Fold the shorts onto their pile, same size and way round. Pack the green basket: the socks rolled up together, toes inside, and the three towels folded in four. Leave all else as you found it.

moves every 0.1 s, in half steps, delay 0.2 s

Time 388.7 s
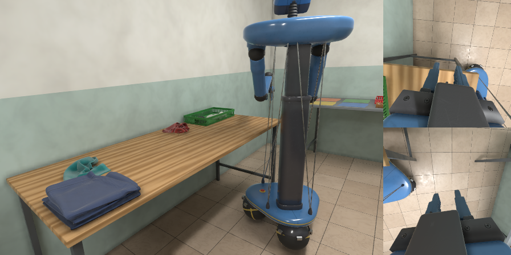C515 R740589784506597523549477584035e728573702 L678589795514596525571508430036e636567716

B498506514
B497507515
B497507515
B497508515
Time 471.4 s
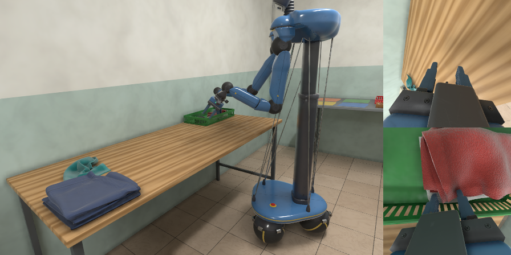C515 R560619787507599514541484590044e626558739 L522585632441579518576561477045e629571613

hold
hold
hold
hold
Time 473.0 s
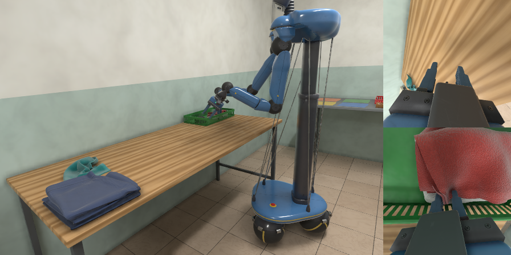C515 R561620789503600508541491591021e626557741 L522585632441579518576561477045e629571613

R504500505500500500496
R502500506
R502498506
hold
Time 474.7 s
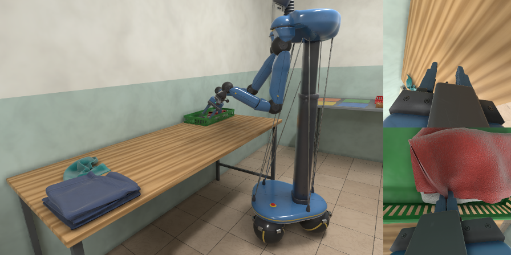C515 R562619791504600509541491591007e626557742 L522585632441579518576561477045e629571613

R490482497511506494500
R490484495511506494500
R490490495511506494500
R490494495511508494500
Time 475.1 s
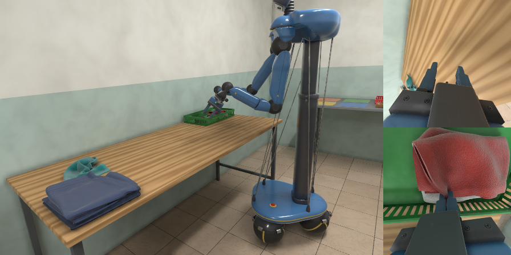C515 R560615790507599514544484588007e625557740 L522585632441579518576561477045e629571613

R487498494511510494500
R485498495512510493500
R485500493512508493500
R486500492511508494500
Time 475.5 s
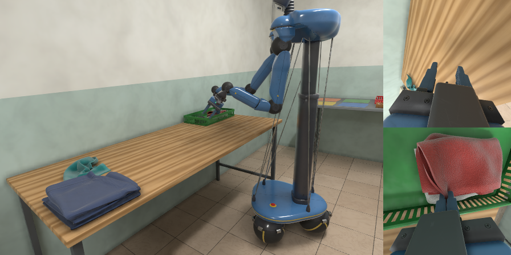C515 R558614789512597521549475584007e621555739 L522585632441579518576561477045e629571613

R488500492510510492500
R489500493510510492500
R489502493511508494500
R491506493512506493500
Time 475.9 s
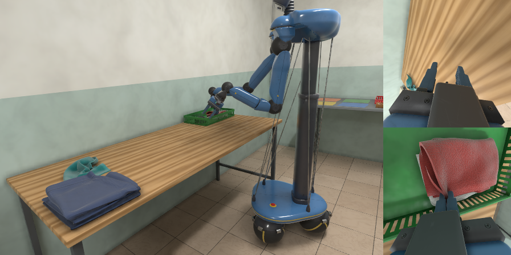C515 R554614787521593529553464577007e614551738 L522585632441579518576561477045e629571613

R493508494510506492500
R496508495508504493500
R497506499505504496500
R497504499504502499500
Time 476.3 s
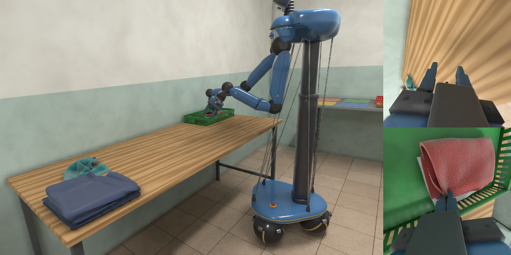C515 R553616786527590535554456572007e610548737 L522585632441579518576561477045e629571613

hold
R501500497500500500500
R502500499
hold
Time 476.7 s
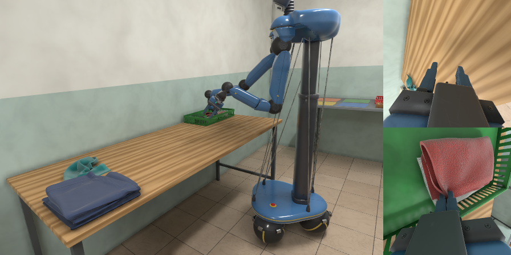C515 R552616786529588537555453569007e608546737 L522585632441579518576561477045e629571613

R500500500
R500500500500500500505
R501500502
R504498505500500500518
R507496506
R507494506500500500525
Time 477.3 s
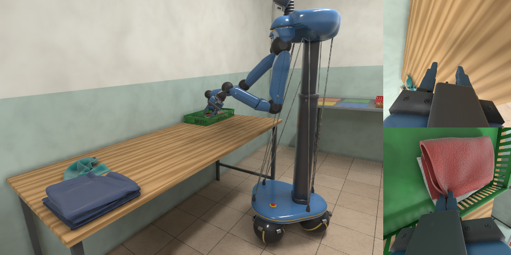C515 R552617786529588537555453569007e608547737 L522585632441579518576561477045e629571613

R501488502
R496482495
R491472486
R487462481
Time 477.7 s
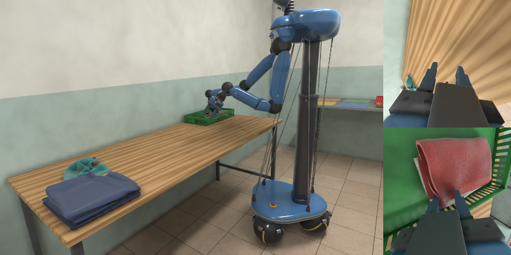C515 R553615787529588537555453569035e609547737 L522585632441579518576561477045e629571613

R489458487
R496458495498500501503
R500462500498500505500
R501464504495500508506
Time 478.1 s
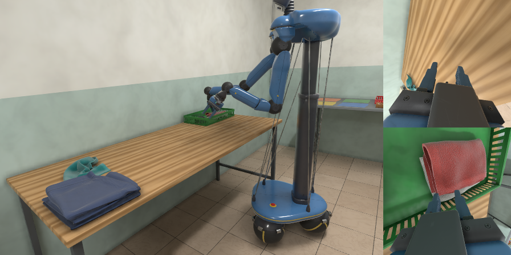C515 R550606784529588537555453569035e609548736 L522585632441579518576561477045e629571613

R503464507493498511500
R502462512491498516508
R505462513490498519500
R506464517489498521510
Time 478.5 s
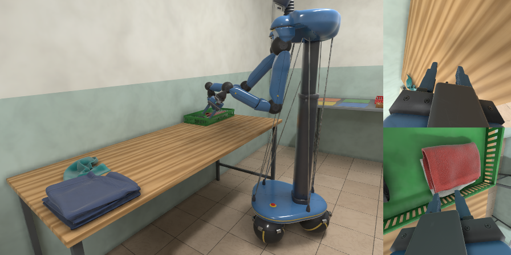C515 R551598785521592533557461572035e613551737 L522585632441579518576561477045e629571613

R507470519489498521500
R509476518490498519500
R507482514492498514500
R503490509496500508500
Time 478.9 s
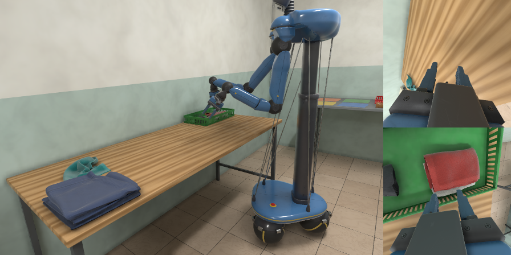C515 R552591788506597525561477576045e619554739 L522585632441579518576561477045e629571613

R501494504499500503500
hold
hold
hold
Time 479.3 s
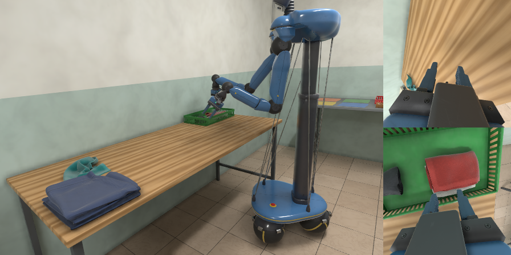C515 R553589790501597522562482577045e620554740 L522585632441579518576561477045e629571613

R496496501498500501500 L503496514501498497500
R494494502 L507494530503494497500
R491490503497500503500 L511492547504490494500
R486488503495500504497 L515488563505486492497
